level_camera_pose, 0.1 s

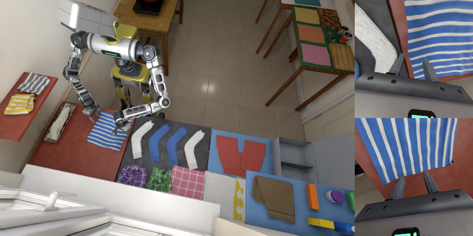R -576 1136 546, -5 96 -26, -23 -27 -94, 48. L -356 1135 448, -12 99 -3, -82 -8 56, 48. Base. Camera 1980, 2 90 44, 100 -2 0
R356784387495596474477473406048 L411784362488599497418492556048 B500500500

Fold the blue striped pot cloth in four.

R356785385495597476476476406048 L411785362490599498427494568048
